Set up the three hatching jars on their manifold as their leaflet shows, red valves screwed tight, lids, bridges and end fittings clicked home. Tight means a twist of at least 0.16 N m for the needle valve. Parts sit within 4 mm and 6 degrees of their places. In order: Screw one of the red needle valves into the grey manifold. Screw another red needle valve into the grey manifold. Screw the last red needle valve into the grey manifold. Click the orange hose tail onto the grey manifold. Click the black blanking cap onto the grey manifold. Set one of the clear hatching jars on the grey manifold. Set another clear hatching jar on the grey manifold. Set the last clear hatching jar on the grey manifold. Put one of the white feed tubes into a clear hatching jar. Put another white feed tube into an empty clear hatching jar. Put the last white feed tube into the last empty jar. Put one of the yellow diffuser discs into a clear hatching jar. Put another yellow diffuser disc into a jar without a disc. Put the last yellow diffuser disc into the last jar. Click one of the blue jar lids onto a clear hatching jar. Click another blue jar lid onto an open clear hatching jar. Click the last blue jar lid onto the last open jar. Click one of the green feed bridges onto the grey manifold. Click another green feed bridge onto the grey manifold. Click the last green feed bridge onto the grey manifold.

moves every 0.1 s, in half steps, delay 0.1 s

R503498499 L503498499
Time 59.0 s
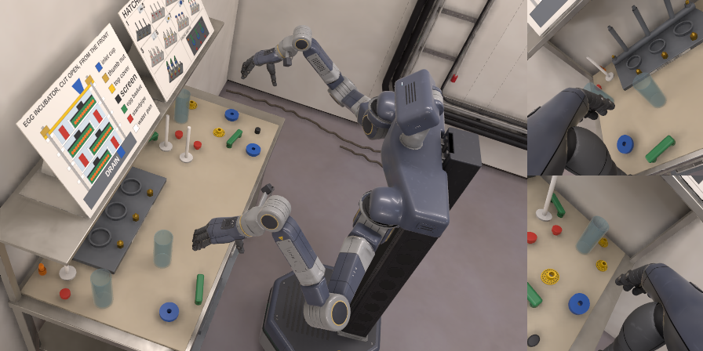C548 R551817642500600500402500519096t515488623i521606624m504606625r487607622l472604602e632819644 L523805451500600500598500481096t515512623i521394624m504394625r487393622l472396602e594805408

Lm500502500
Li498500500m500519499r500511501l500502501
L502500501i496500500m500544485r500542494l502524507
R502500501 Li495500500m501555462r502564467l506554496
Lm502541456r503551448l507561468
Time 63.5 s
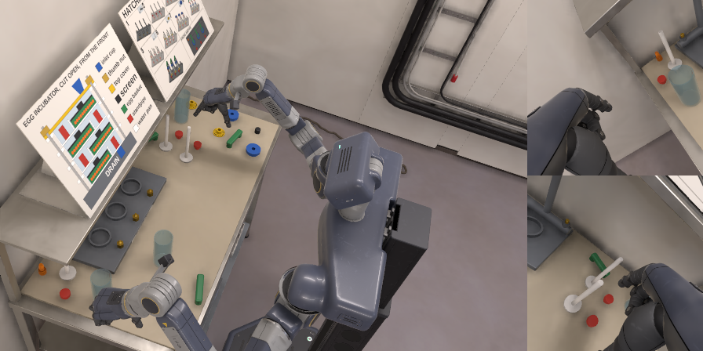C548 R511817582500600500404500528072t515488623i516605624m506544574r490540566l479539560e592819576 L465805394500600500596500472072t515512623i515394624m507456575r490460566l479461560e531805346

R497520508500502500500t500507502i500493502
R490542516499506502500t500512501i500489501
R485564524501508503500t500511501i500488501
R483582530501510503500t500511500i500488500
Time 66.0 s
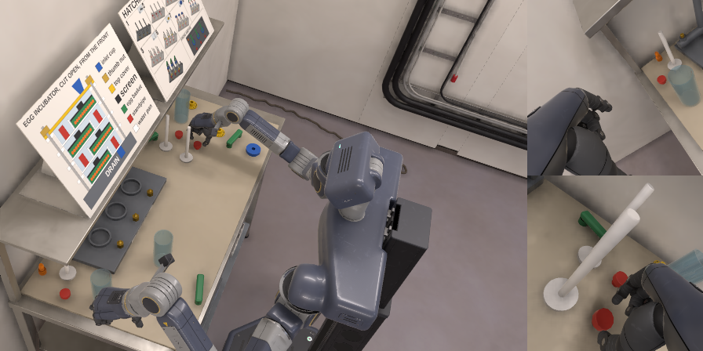C548 R502860597497600502411497544022t515521624i515573625m506544574r490540566l479539560e596839564 L465805395500600500596500472072t515512623i515394624m507456575r490460566l479461560e531805346

R503520499i500496500
Rt500503500i500496500
Rt500504500i500496500
Ri500496500
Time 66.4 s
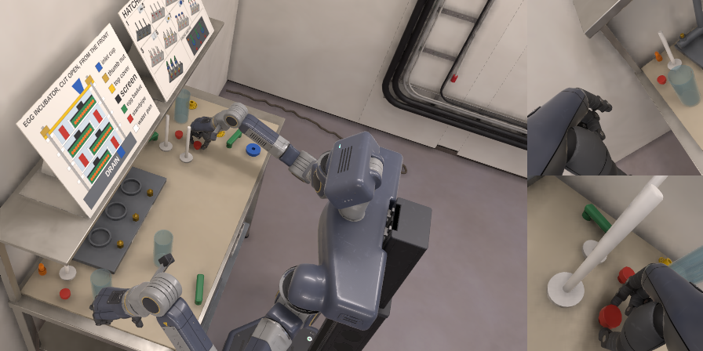C548 R502864597497600502410496544017t515525624i515569625m506544574r490540566l479539560e596842563 L465805395500600500596500472072t515512623i515394624m507456575r490460566l479461560e531805346

Rt500504500i500496500
Rt500502499
Rt501509498i501490498m500500498r500501498l500500498
Rt501516495i502484495m500500497r500500497l501500497
Rt502518495i503483494m500500497r500500497
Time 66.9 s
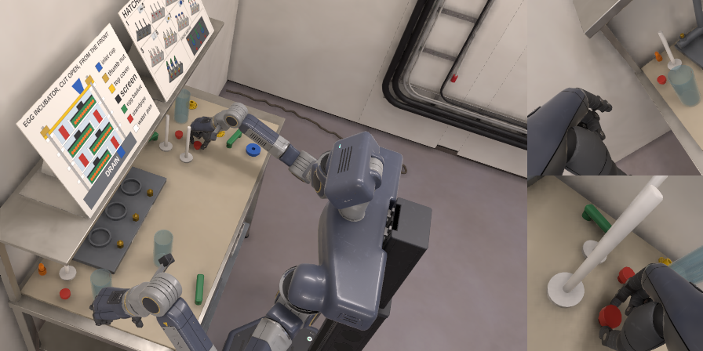C548 R502864597497600502410496544014t515527624i515567626m506544574r490540566l479539559e596842563 L465805395500600500596500472072t515512623i515394624m507456575r490460566l479461560e531805346

Rt502519495i503482495m500500497r500500497l501501497
Rm500500497r500500497
Rm500500497r500500497l500500498
Ri502482494m500500497l501498499
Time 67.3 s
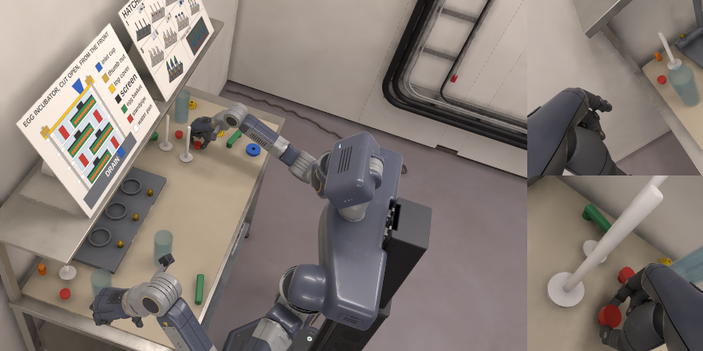C548 R502864597497600502410496544012t515528624i516567625m506544570r490540562l479540555e596842563 L465805395500600500596500472072t515512623i515394624m507456575r490460566l479461560e531805346

hold
hold
hold
hold
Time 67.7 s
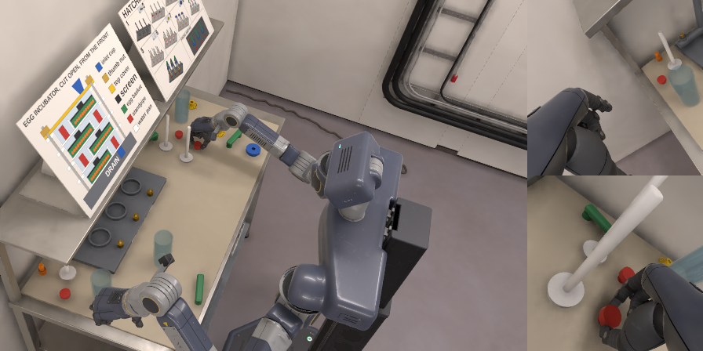C548 R502864597497600502410496544012t515528624i516566625m506544567r490540560l480538554e596842563 L465805395500600500596500472072t515512623i515394624m507456575r490460566l479461560e531805346

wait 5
R502482501
R503466499
R508466490499498502500e502486513
R514478478499496502500
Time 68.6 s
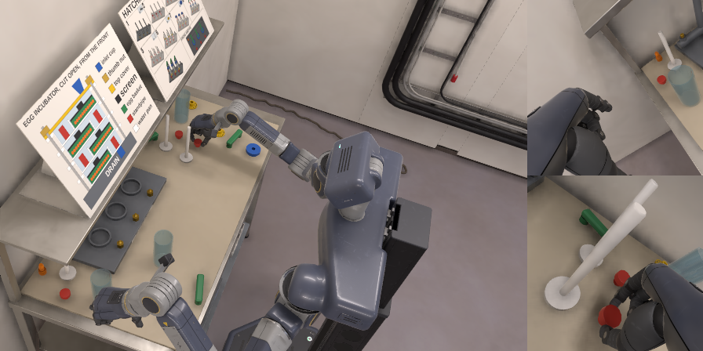C548 R502860597497600502410496544012t515528624i516566625m506544567r490540560l480538554e596840564 L465805395500600500596500472072t515512623i515394624m507456575r490460566l479461560e531805346

R527486461499492502500
R535488443500488500500
R535488432500486500500
R527490429499486502500
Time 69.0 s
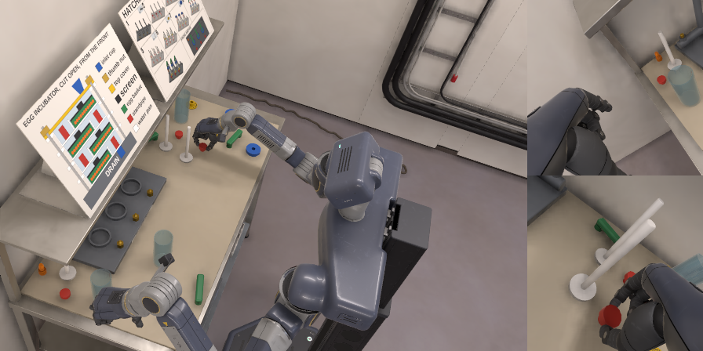C548 R508856587496600502408495538012t515528624i516566625m506544567r490540560l480538554e600843562 L465805395500600500596500472072t515512623i515394624m507456575r490460566l479461560e531805346

R508490429497486501500
R489490428498484499500
R468490423500482500500e472492507
R453488417500482500500e460484511
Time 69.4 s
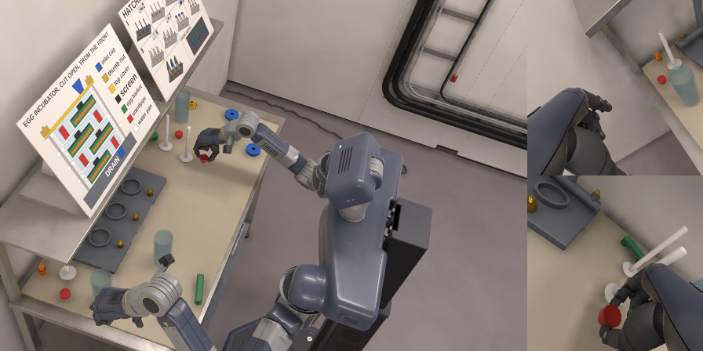C548 R508855571495600500404495527012t515528624i516566625m506544567r490540560l480538554e602846559 L465805395500600500596500472072t515512623i515394624m507456575r490460566l479461560e531805346

R444488414500482500500e445480510
R441488415500484500500
R438488417500484500500
R438488418500484500500
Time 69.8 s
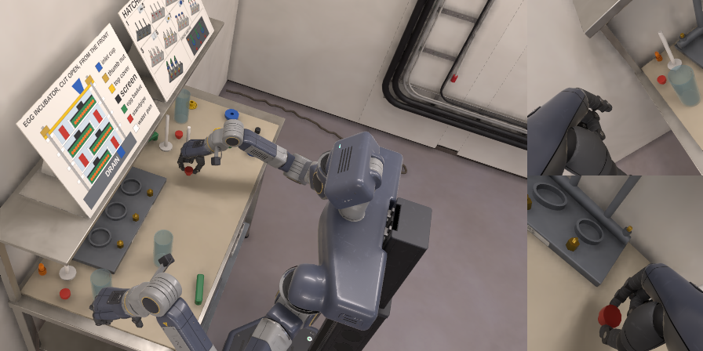C548 R495852553495600500401495515012t515528624i516566625m506544567r490540560l480538554e591843561 L465805395500600500596500472072t515512623i515394624m507456575r490460566l479461560e531805346

R438490418500484500500
R438490418500484500500e430470494
R438490418500484500500e429468490
R438490418500484500500e428470481
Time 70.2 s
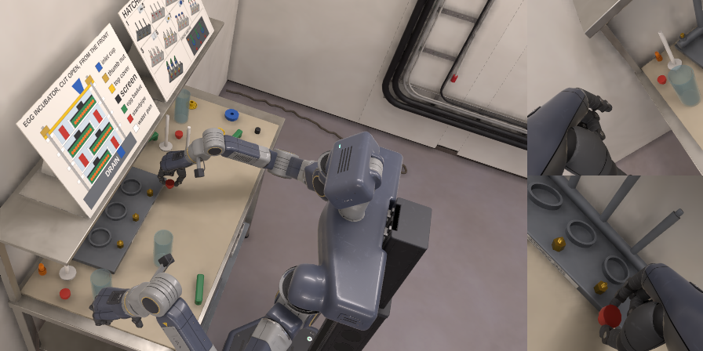C548 R481850535496600500400496502012t515528624i516566625m506544567r490540560l480538554e576837560 L465805395500600500596500472072t515512623i515394624m507456575r490460566l479461560e531805346

R438492418500484500500e429472473
R439494421499486502500e432472470
R443496427499486502500
R451500436501488503500
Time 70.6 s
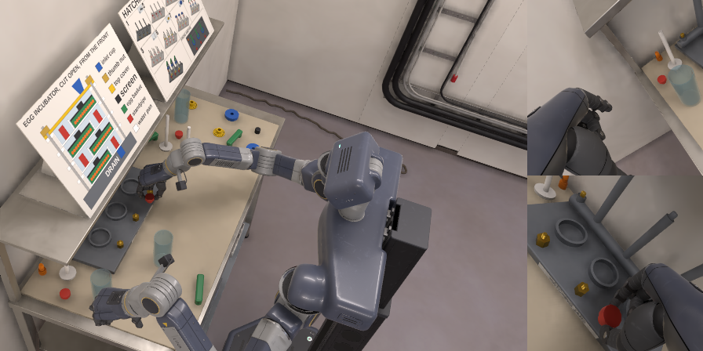C548 R467849517497600500400497491012t515528624i516566625m506544567r490540560l480538554e560830554 L465805394500600500596500472072t515512623i515394624m507456575r490460566l479461560e531805346

R464502451501492503500
R477502469500494500500
R490500486
hold
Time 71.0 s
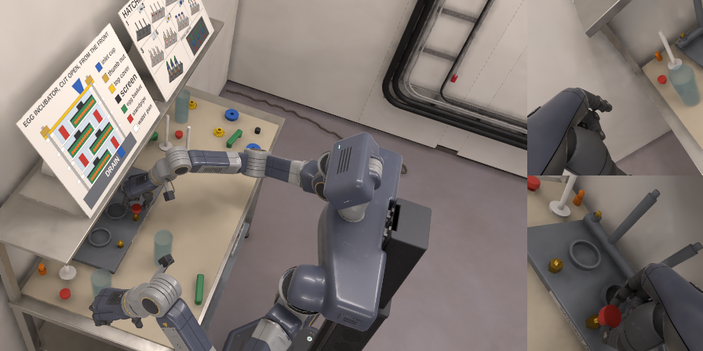C548 R460850507497600500401497485012t515528624i516566625m506544567r490540560l480538554e551827548 L465805394500600500596500472072t515512623i515394624m507456575r490460566l479461560e531805346

hold
R502498501499500502500
R502498501
R504502501501500503500
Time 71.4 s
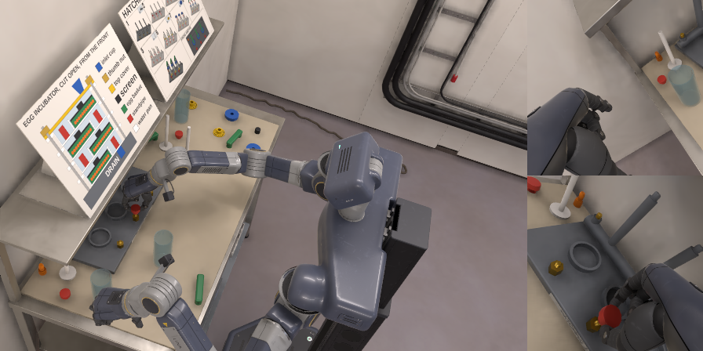C548 R459850507496600500401497485012t515528624i516566625m506544567r490540560l480538554e551827547 L465805394500600500596500472072t515512623i515394624m507456575r490460566l479461560e531805346

R503510503502500505500
R502512505
R503510503501500503500
R504510501
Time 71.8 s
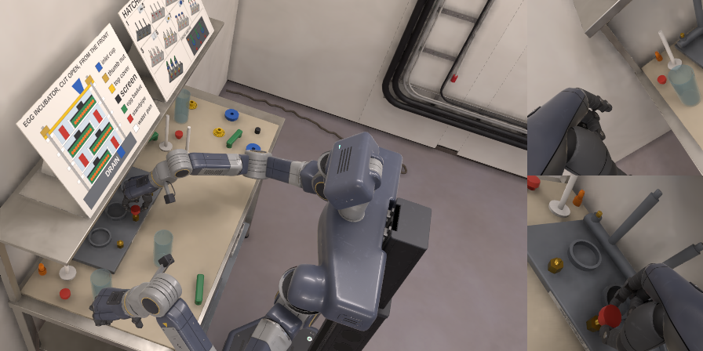C548 R459852507494600501401494485012t515528624i516566625m506544567r490540560l480538554e552828548 L465805394500600500596500472072t515512623i515394624m507456575r490460566l479461560e531805346

R504510501
R502508501
R502506501
R502506501
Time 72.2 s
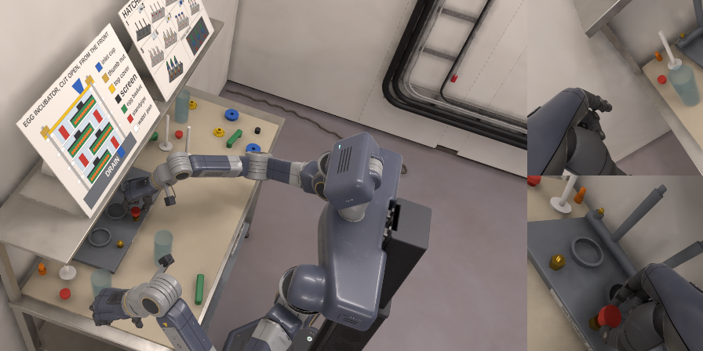C548 R459854507494600502401494485012t515528624i516566625m506544567r490540560l480538554e553830547 L465805394500600500596500472072t515512623i515394624m507456575r490460566l479461560e531805346

hold
R502502501
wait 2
Rt501509498i501491498l500499500
R503500499t500499500i500499500l500500501
R503500486t500498500i500501500l500501500
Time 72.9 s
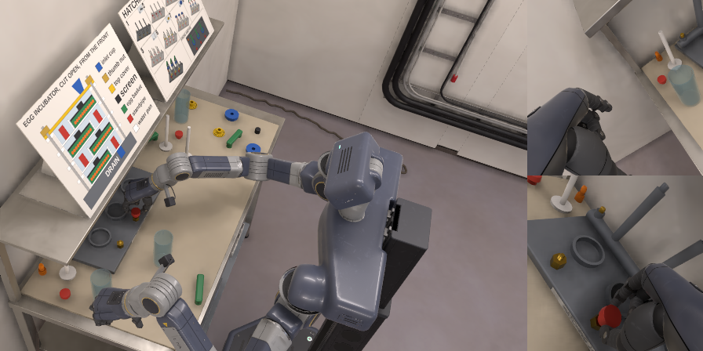C548 R459855507494600502401494485012t515527624i516566625m506544567r490540560l479538554e553830547 L465805394500600500596500472072t515512623i515394624m507456575r490460566l479461560e531805346

R506502472t500498500i500503500l500501500
R519502477500500500500
R528500499t500498500i500502500m500500502r500500502l500500501e513504511
R515498522m500500505l500500502
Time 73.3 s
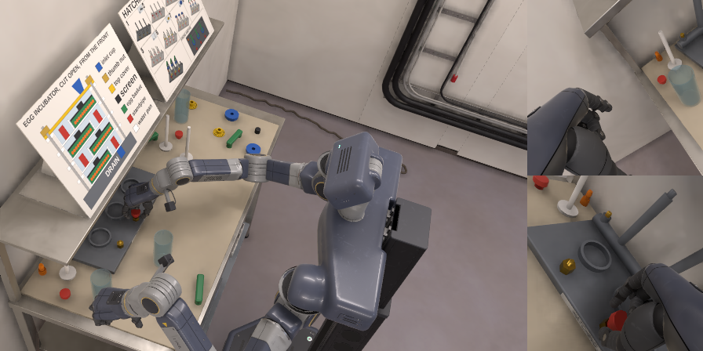C548 R461855503494600502401494485016t515525624i516569626m506544567r490540560l479539554e553831546 L465805394500600500596500472072t515512623i515394624m507456575r490460566l479461560e531805346

R500496536t500499500i499500500m500500506
R496498552m500500504r500500502l501500502
R497498556r500500502
R477496528i499492499r500500502l500500502
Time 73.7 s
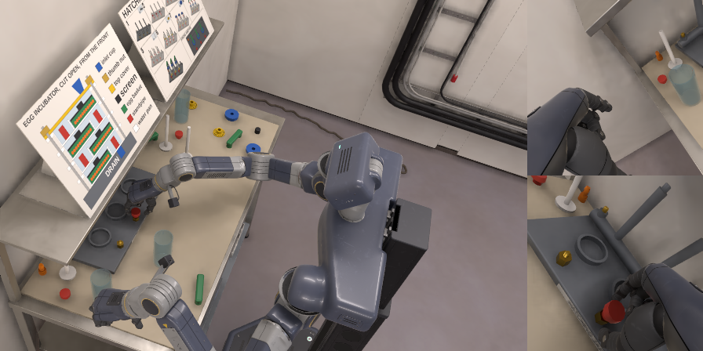C548 R462855509494600502401494484021t515524624i516576626m506543572r490540562l479538556e555831549 L465805394500600500596500472072t515512623i515394624m507456575r490460566l479461560e531805345

R455494490r500500502
R468496465i500499500m500500501
R496498458r500500502l500501501
R507500451i500501500
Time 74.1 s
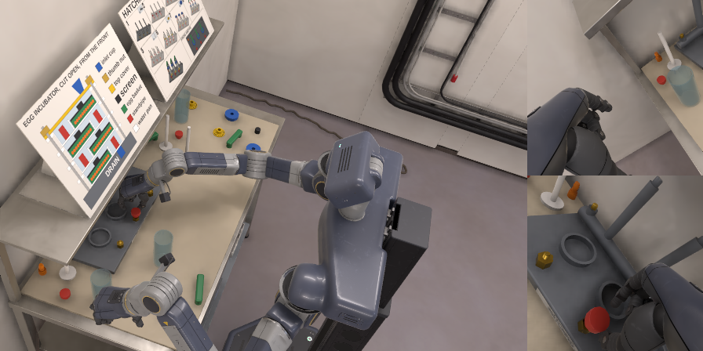C548 R455855510494600502401495485020t512521624i515569625m506543573r490540565l479538558e551828547 L465805395500600500596500472072t515512623i515394624m507456575r490460566l479461560e531805346

R511500446t509506500
R530502470t512511500e509510503
R548504509t508512499
R534500535t501503500m500500501
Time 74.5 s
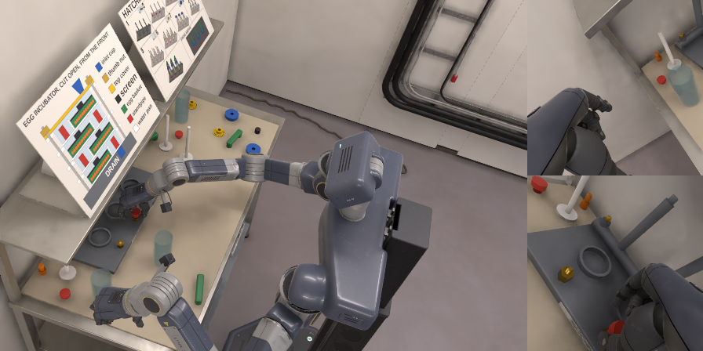C548 R458855502494600502401494484019t515522624i515570626m506543573r490540566l478539559e551829545 L465805394500600500596500472072t515512623i515394624m507456575r490460566l479461560e531805346

R510498544t498499500
R499498551
R496498554t498498500i499495499
R476498525i500492499
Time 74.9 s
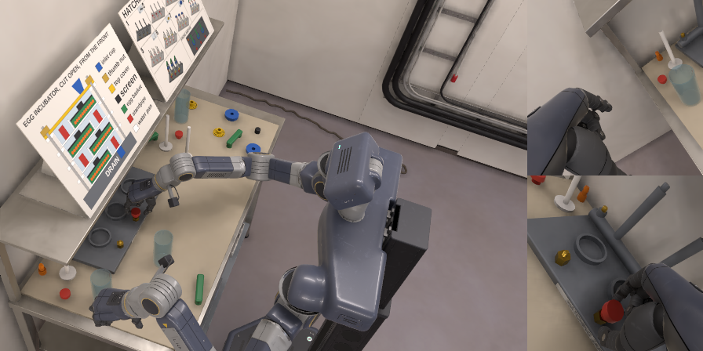C548 R462855509494600502401494484020t516525624i515576626m506543574r490540566l478539559e555831549 L465805394500600500596500472072t515512623i515394624m507456575r490460566l479461560e531805345

R455494488
R470496466i500499500
R497498461i500501500
R507500451e488498487
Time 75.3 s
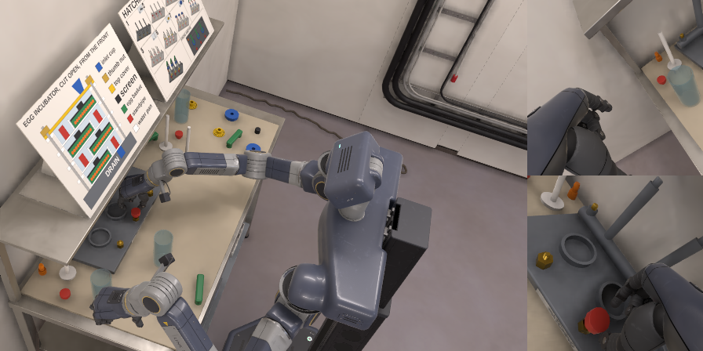C548 R455854510494600502401495485020t512521624i515569625m507543574r490540566l478539559e551828547 L465805395500600500596500472072t515512623i515394624m507456575r490460566l479461560e531805346

R511500446t509506500
R530502470t512511500
R548504509t508512499
R535502534t501502500
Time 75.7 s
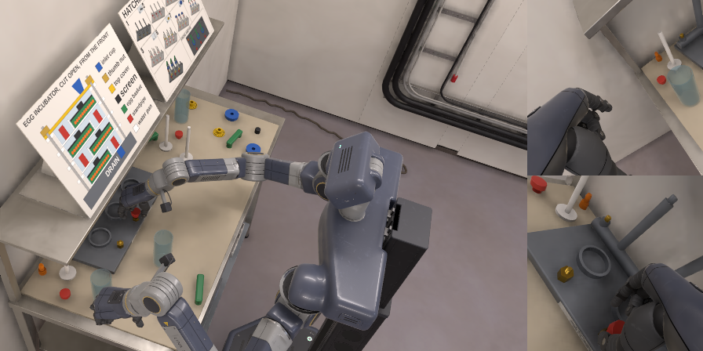C548 R458855502494600502401494485019t516523624i515570625m506543574r490540566l478539559e551829545 L465805394500600500596500472072t515512623i515394624m507456575r490460566l479461560e531805346

R508498543t498499500
R499496551
R498498554t498498500i499495499
R476498525i500492499
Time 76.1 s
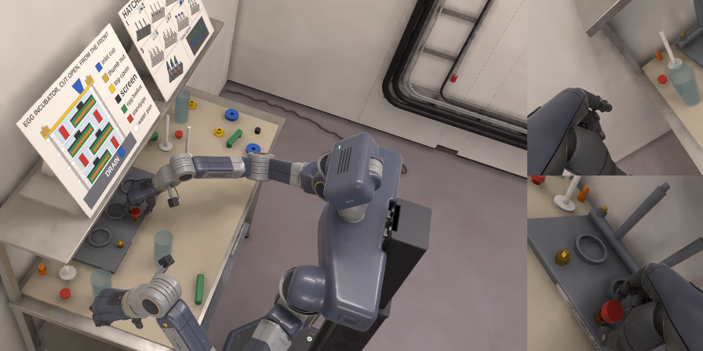C548 R462855509494600502401494484020t516525624i515576626m506543574r490540566l478539559e555831549 L465805394500600500596500472072t515512623i515394624m507456575r490460566l479461560e531805345

R455494488
R470496466i500499500e467476480
R497498461i500501500
R507500451
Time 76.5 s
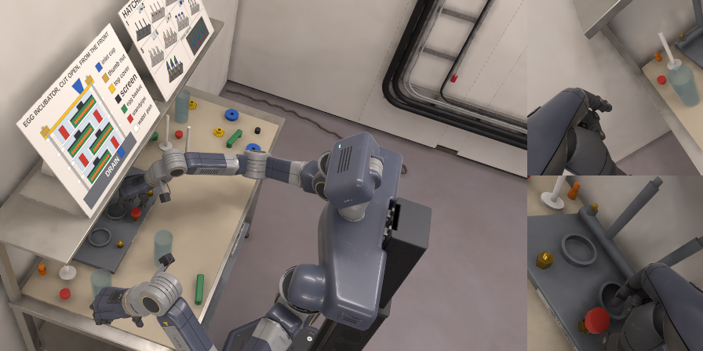C548 R455854510494600502401495485020t512521624i515569625m506543574r490540566l478539559e551828547 L465805395500600500596500472072t515512623i515394624m507456575r490460566l479461560e531805346

R509500446t508506500
R529502472t511511500
R548504509t507511499
R535502534t501502500
